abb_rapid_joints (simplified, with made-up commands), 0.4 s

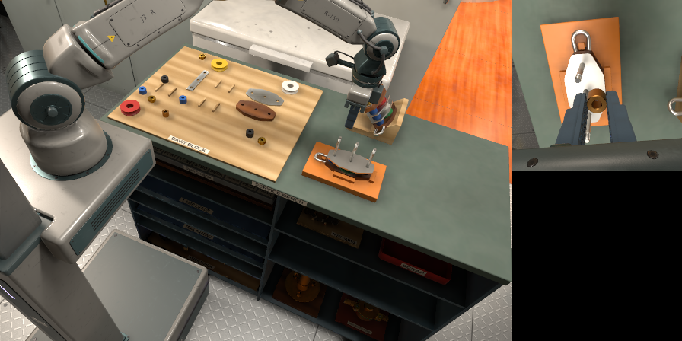R joints 39 58 -31 64 28 65 23, 450 -531 971, 0 0 -100, 100 -3 0, 19. Torso joints 587. Base. Camera -315 -535 1585, 62 20 -76, 38 -92 7
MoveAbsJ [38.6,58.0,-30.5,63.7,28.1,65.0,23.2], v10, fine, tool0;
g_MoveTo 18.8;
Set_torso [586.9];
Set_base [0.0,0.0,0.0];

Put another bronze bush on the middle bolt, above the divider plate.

MoveAbsJ [43.3,61.5,-29.9,58.7,28.3,65.9,20.9], v150, fine, tool0;
g_MoveTo 0.0;
